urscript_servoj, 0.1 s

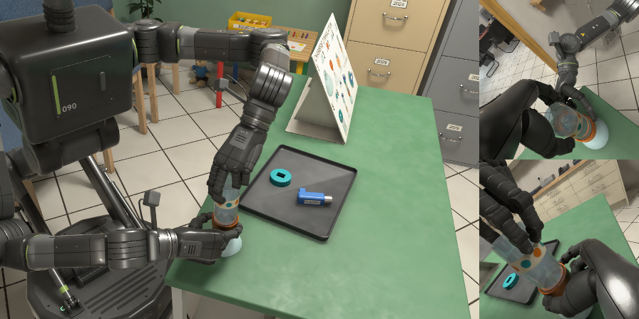R joints 47 16 -35 87 -97 51 -150, 543 66 75, -33 88 -34, 94 35 0, 34, tips 17 13 125, 16 80 126, 6 45 63, -10 42 56, -22 41 51. L joints 105 37 -84 88 111 -66 -27, 540 75 170, -1 0 -100, -23 97 0, 52, tips 15 -12 125, 24 -79 126, 6 -80 126, -10 -42 56, -22 -42 51. Torso joints 185. Base. Camera 986 -378 729, -54 58 -61, 70 71 6
servoj([0.8165, 0.2766, -0.6060, 1.5119, -1.6918, 0.8924, -2.6223]) # right
rq_move(164) # right
set_thumb([0.017, 0.013, 0.125]) # right
set_index([0.016, 0.080, 0.126]) # right
set_middle([0.006, 0.045, 0.063]) # right
set_ring([-0.010, 0.042, 0.056]) # right
set_little([-0.022, 0.041, 0.051]) # right
servoj([1.8315, 0.6378, -1.4730, 1.5288, 1.9379, -1.1507, -0.4726]) # left
rq_move(116) # left
set_thumb([0.015, -0.012, 0.125]) # left
set_index([0.024, -0.079, 0.126]) # left
set_middle([0.006, -0.080, 0.126]) # left
set_ring([-0.010, -0.042, 0.056]) # left
set_little([-0.022, -0.042, 0.051]) # left
set_torso([0.185])
set_base([0.000, 0.000, 0.0000])

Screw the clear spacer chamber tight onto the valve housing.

servoj([0.8152, 0.2761, -0.6066, 1.5095, -1.6914, 0.8921, -2.6250]) # right
rq_move(204) # right
set_thumb([0.017, 0.037, 0.120]) # right
set_index([0.018, 0.056, 0.121]) # right
set_little([-0.021, 0.041, 0.052]) # right
servoj([1.9576, 0.6885, -1.6309, 1.7105, 1.6998, -0.9850, 0.1145]) # left
rq_move(94) # left
set_thumb([0.015, -0.009, 0.124]) # left
set_index([0.023, -0.085, 0.125]) # left
set_middle([0.006, -0.086, 0.125]) # left
set_ring([-0.010, -0.041, 0.062]) # left
set_little([-0.022, -0.040, 0.056]) # left
set_base([0.000, 0.000, 0.0003])
